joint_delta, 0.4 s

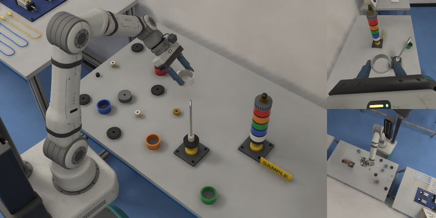R joints -12 14 114 -54 62 -63, 540 -59 1051, 19 -68 -71, -96 -28 0, 58. Torso joints 459. Base. Camera -240 -897 2194, 41 51 -75, 74 -67 -6

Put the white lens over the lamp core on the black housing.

R576393552500485408488 B500500500
